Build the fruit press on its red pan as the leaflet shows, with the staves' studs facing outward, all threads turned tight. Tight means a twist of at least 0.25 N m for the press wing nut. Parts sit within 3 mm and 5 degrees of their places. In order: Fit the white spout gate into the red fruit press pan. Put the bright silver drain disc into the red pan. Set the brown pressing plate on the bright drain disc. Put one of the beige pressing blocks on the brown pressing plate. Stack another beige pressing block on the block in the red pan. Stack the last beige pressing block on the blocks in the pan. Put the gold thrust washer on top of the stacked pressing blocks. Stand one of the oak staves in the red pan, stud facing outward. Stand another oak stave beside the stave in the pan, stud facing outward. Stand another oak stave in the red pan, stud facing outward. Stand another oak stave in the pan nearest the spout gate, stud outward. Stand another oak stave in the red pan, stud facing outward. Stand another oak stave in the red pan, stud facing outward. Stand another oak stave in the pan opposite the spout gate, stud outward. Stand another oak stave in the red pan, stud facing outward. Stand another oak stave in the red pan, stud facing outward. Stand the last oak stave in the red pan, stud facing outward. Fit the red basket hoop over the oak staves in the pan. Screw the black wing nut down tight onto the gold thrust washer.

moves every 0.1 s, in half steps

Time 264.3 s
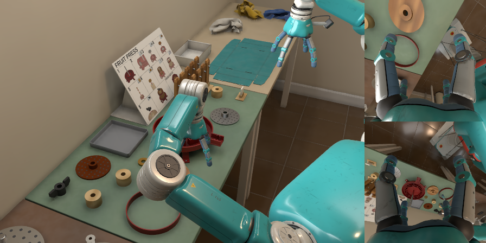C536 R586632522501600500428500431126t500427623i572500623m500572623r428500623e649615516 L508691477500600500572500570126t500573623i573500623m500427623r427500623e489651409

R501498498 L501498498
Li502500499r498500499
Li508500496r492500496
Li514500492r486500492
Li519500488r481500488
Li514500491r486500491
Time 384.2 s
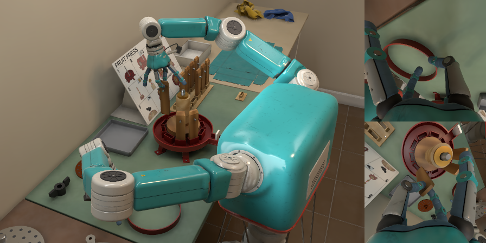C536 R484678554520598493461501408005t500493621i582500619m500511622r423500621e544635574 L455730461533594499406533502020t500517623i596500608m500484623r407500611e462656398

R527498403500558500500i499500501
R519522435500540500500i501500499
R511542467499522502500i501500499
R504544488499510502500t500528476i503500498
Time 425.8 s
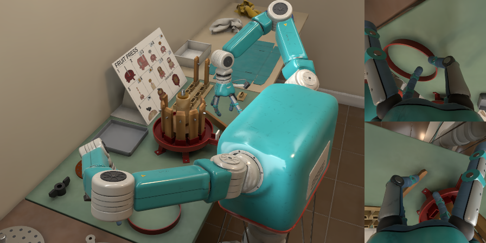C536 R545718571513598483418501443045t500475623i597500608m500533624r414500617e595634614 L455730461533594499406533502020t500517623i596500608m500484623r407500611e462656398

Rm500486499r521500510
Rm500488499r522500509
Rr523500506
Rr523500504
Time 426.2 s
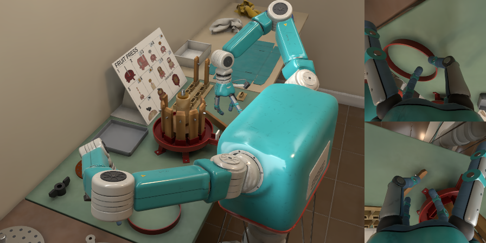C536 R545718571513598483418501443028t500478623i598500607m500520624r439500628e595634614 L455730461533594499406533502020t500517623i596500608m500484623r407500611e462656398

Rr523500503
Rr523500500
Rr523500498
Rr523500497
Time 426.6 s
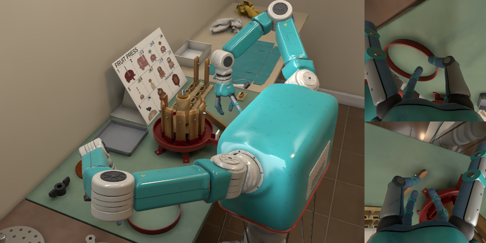C536 R545718571513598483418501443027t500478623i598500607m500518624r470500629e595634614 L455730461533594499406533502020t500517623i596500608m500484623r407500611e462656398

Rr522500494
Rr521500493
Rr520500491
Rr519500489
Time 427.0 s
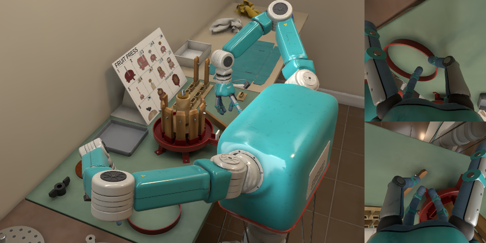C536 R545718571513598483418501443027t500478623i598500607m500518624r495500621e595634614 L455730461533594499406533502020t500517623i596500608m500484623r407500611e462656398

Rr518500488
Rr517500486
Rr512500488
Rr508500490
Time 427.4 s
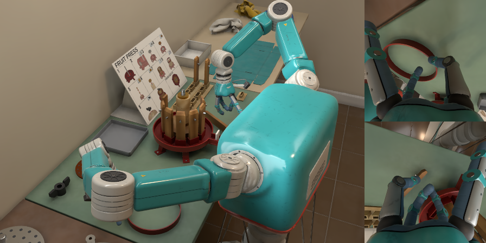C536 R545718571513598483418501443027t500478623i598500607m500518624r514500606e595634614 L455730461533594499406533502020t500517623i596500608m500484623r407500611e462656398

Rr505500492
Rr503500492
Rr502500493
Rr501500493
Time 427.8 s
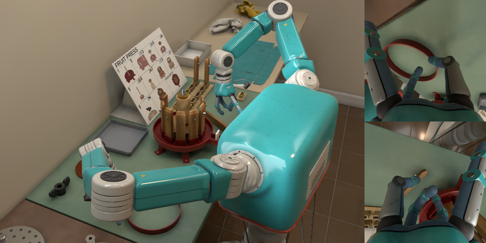C536 R545718571513598483418501443027t500478623i598500607m500518624r518500597e595634614 L455730461533594499406533502020t500517623i596500608m500484623r407500611e462656398

Rr501500493
Rr501500493
Rr500500499
R503504499r500500499
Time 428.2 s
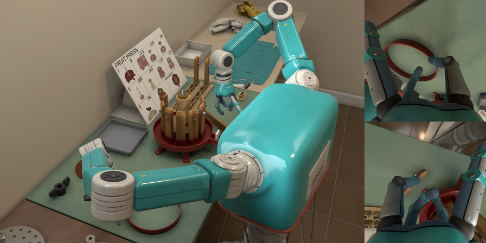C536 R545718571513598483418501443027t500478623i598500607m500518624r518500591e595634614 L455730461533594499406533502020t500517623i596500608m500484623r407500611e462656398

R501512498r500500499
R501528498
R501544498
R503552499500498500500r500500499
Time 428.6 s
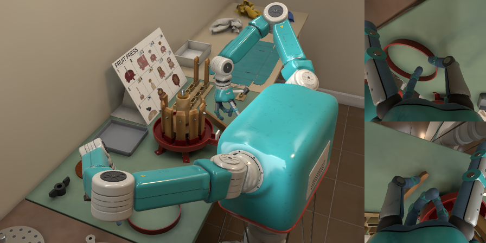C536 R545726571513598484418501442027t500478623i598500607m500518624r518500589e592637615 L455730461533594499406533502020t500517623i596500608m500484623r407500611e462656398

R503552499r500500499e473520504
R501550498r500500499e472518501
R501548498r500500499e474520502
R502534501r500500499
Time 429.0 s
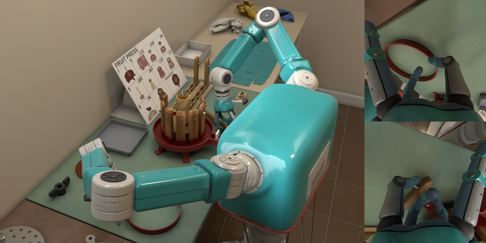C536 R545737571513598484419501442027t500478623i598500607m500518624r518500588e586642616 L455730461533594499406533502020t500517623i596500608m500484623r407500611e462657398

R502518501500500500500r500500499
Rr500500499
R501500498r500500499
Rr500500499
Rr500500499
Rt500502500m500498500r500500499
Rr500500499
Rt500502500r500500499
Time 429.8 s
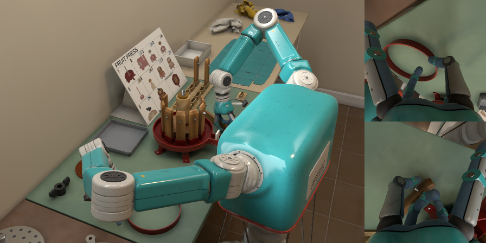C536 R545739571513598484419501442025t500479623i598500607m500517624r518500586e585643616 L455730461533594499406533502020t500517623i596500608m500484623r407500611e462656398

Rt500502500m500498500r500500499
Rt500502500r500500499
Rt500503500m500498500r500500499
Rr500500499
Rt500503500m500498500r500500499
Rr500500499
Rt500503500m500498500r500500499
Rr500500499
Rt500503500m500498500r500500499
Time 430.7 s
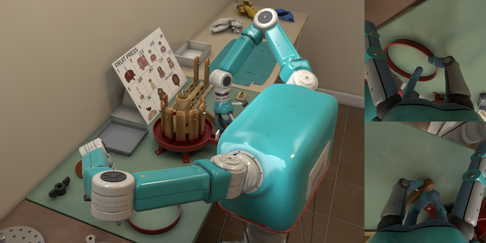C536 R545739571513598484419501442012t500487623i598500607m500512624r518500584e585643616 L455730461533594499406533502020t500517623i596500608m500484623r407500611e462656398

Rm500498500r500500499
Rt500503500m500498500r500500499
Rr500500499
Rt500505498m500497499r500500499
Rt500506497m500496498r500500499
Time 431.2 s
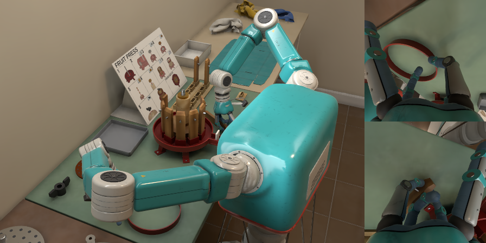C536 R545739571513598484419501442009t500489623i598500607m500512624r518500583e585643616 L455730461533594499406533502020t500517623i596500608m500484623r407500611e462656398

Rt500505498r500500499
hold
Rt500502499r500500499
Rt500497500m500496498
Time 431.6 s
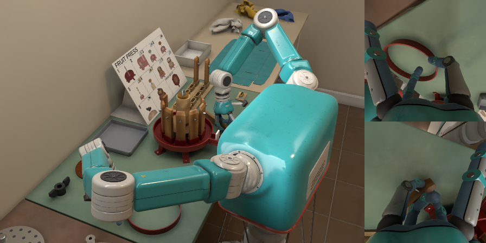C536 R545739571513598484419501442009t500490623i598500607m500512624r518500582e585643616 L455730461533594499406533502020t500517623i596500608m500484623r407500611e462656398

Rr500500499
Rt500497500
Rt500498500m500497499r500500499
Rt500499500
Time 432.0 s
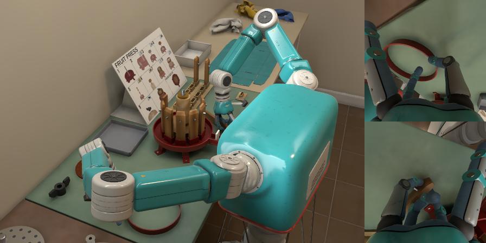C536 R545739571513598484419501442011t500485624i598500607m500510623r518500581e585643616 L455730461533594499406533502020t500517623i596500608m500484623r407500611e462656398

Rt500502499
Rt500505498m500499500r500500499
Rt500506498
Rt500506498m500500501
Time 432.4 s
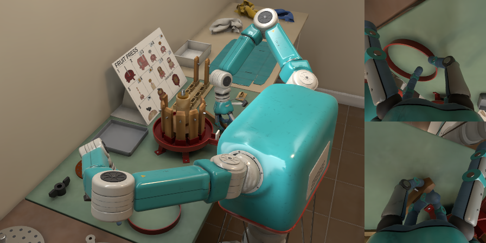C536 R545739571513598484419501442009t500488623i598500607m500511624r518500580e585643616 L455730461533594499406533502020t500517623i596500608m500484623r407500611e462656398

Rt500506498r500500499
Rt500504498m500499499
Rt500502499m500499499
Rt500499500m500499499
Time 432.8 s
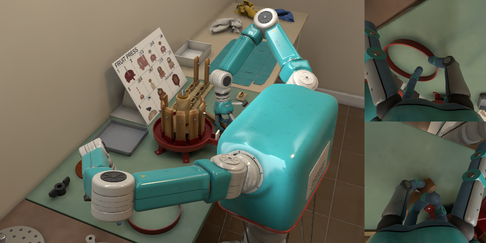C536 R545739571513598484419501442009t500490622i598500607m500513625r518500580e585643616 L455730461533594499406533502020t500517623i596500608m500484623r407500611e462656398

R501496498
R501490498m500497499
R500482500t500499500m500496498
R499470502t500499500
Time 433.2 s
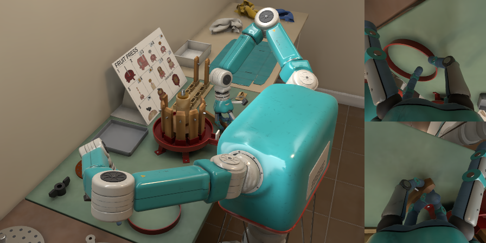C536 R545736571513598484419501442010t500488623i598500607m500512624r518500580e586642616 L455730461533594499406533502020t500517623i596500608m500484623r407500611e462657398

R498460504t500499500m500496498
R497454505m500496498
R495454509502500501500t500502499
R493454512t500504499
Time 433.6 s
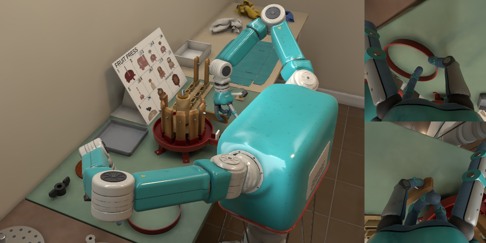C536 R544727573513598484419501442010t500487623i598500607m500510623r518500580e590639616 L455730461533594499406533502020t500517623i596500608m500484623r407500611e462656398

R490454515502500501500t500505498e517480493
R486454517502500501500
R485456519504500502500
R485460524
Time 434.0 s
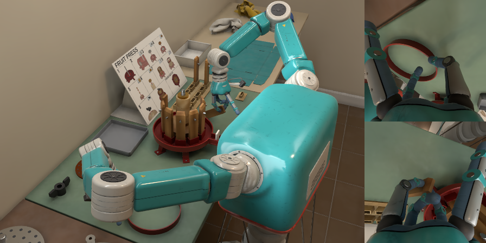C536 R541718577512598486419501442009t500489623i598500607m500511623r518500580e594636615 L455730461533594499406534502020t500517623i596500608m500484623r407500611e462657398

R482462524502500501500
R480466528504500502500
R479468530504500502500
R477472531503500504500
